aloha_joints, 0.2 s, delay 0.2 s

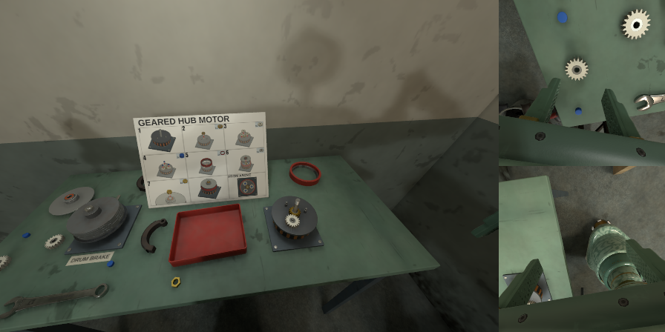R joints 131 85 -94 134 -122 139 -114, 319 -356 234, 0 -1 -100, -92 -38 1, 110. L joints 136 118 -110 90 121 -130 11, 225 682 80, -1 -2 -100, -15 -99 2, 56. Torso joints 278. Base. Camera 175 15 483, 76 13 -64, 17 -99 0
[2.380, 2.064, -1.920, 1.565, 2.106, -2.269, 0.189, 0.51, 2.294, 1.486, -1.636, 2.334, -2.124, 2.423, -1.984, 1.00, 0.278, 0.000, 0.000, 0.000]

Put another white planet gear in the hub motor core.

[2.437, 2.091, -2.017, 1.549, 1.996, -2.175, 0.125, 0.51, 2.291, 1.486, -1.638, 2.335, -2.124, 2.419, -1.981, 1.00, 0.279, 0.000, 0.000, 0.000]
